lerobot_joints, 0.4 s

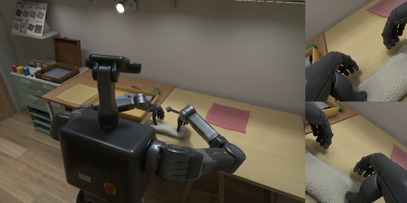R joints 65 34 -65 97 42 -64 54, 580 -88 787, 1 21 -98, 99 15 4, 51, tips 15 14 124, 21 79 125, 4 79 125, -13 80 122, -27 82 109. L joints 66 28 -66 93 39 -65 55, 586 46 786, 1 -21 -98, -99 16 -4, 53, tips 15 -12 124, 21 -79 125, 4 -80 126, -13 -79 122, -28 -82 109. Torso joints 207. Base. Camera -392 -356 1602, 77 35 -54, 41 -91 -1
{"right_j1.pos": 64.9, "right_j2.pos": 34.4, "right_j3.pos": -64.5, "right_j4.pos": 97.2, "right_j5.pos": 41.7, "right_j6.pos": -64.0, "right_j7.pos": 53.7, "right_grip.pos": 53, "right_thumb_x.pos": 14.9, "right_thumb_y.pos": 13.7, "right_thumb_z.pos": 124.5, "right_index_x.pos": 21.0, "right_index_y.pos": 79.3, "right_index_z.pos": 125.3, "right_middle_x.pos": 4.0, "right_middle_y.pos": 79.3, "right_middle_z.pos": 125.2, "right_ring_x.pos": -13.0, "right_ring_y.pos": 79.6, "right_ring_z.pos": 121.5, "right_little_x.pos": -27.2, "right_little_y.pos": 81.7, "right_little_z.pos": 109.3, "left_j1.pos": 66.2, "left_j2.pos": 28.0, "left_j3.pos": -65.9, "left_j4.pos": 93.4, "left_j5.pos": 39.4, "left_j6.pos": -65.0, "left_j7.pos": 55.3, "left_grip.pos": 55, "left_thumb_x.pos": 14.9, "left_thumb_y.pos": -11.7, "left_thumb_z.pos": 124.4, "left_index_x.pos": 20.8, "left_index_y.pos": -79.4, "left_index_z.pos": 125.3, "left_middle_x.pos": 3.8, "left_middle_y.pos": -79.6, "left_middle_z.pos": 125.7, "left_ring_x.pos": -12.9, "left_ring_y.pos": -79.4, "left_ring_z.pos": 121.6, "left_little_x.pos": -27.7, "left_little_y.pos": -81.9, "left_little_z.pos": 109.1, "t1.pos": 206.8, "forward.pos": 0.0, "left.pos": 0.0, "turn_left.pos": 0.0}

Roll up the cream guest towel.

{"right_j1.pos": 60.1, "right_j2.pos": 36.3, "right_j3.pos": -64.3, "right_j4.pos": 103.4, "right_j5.pos": 25.8, "right_j6.pos": -58.9, "right_j7.pos": 59.5, "right_grip.pos": 52, "right_thumb_x.pos": 14.6, "right_thumb_y.pos": 14.3, "right_thumb_z.pos": 124.1, "right_index_x.pos": 21.0, "right_index_y.pos": 78.8, "right_index_z.pos": 125.0, "right_middle_x.pos": 3.9, "right_middle_y.pos": 79.6, "right_middle_z.pos": 124.7, "right_ring_x.pos": -12.9, "right_ring_y.pos": 79.6, "right_ring_z.pos": 121.5, "right_little_x.pos": -27.2, "right_little_y.pos": 81.9, "right_little_z.pos": 109.3, "left_j1.pos": 62.2, "left_j2.pos": 29.9, "left_j3.pos": -66.3, "left_j4.pos": 99.3, "left_j5.pos": 24.4, "left_j6.pos": -60.6, "left_j7.pos": 60.7, "left_grip.pos": 53, "left_thumb_x.pos": 14.8, "left_thumb_y.pos": -13.8, "left_thumb_z.pos": 124.4, "left_index_x.pos": 20.8, "left_index_y.pos": -79.1, "left_index_z.pos": 125.9, "left_middle_x.pos": 3.8, "left_middle_y.pos": -79.6, "left_middle_z.pos": 125.7, "left_ring_x.pos": -12.8, "left_ring_y.pos": -79.5, "left_ring_z.pos": 121.6, "left_little_x.pos": -27.6, "left_little_y.pos": -82.0, "left_little_z.pos": 109.1, "t1.pos": 206.8, "forward.pos": 0.1, "left.pos": -0.3, "turn_left.pos": 0.0}
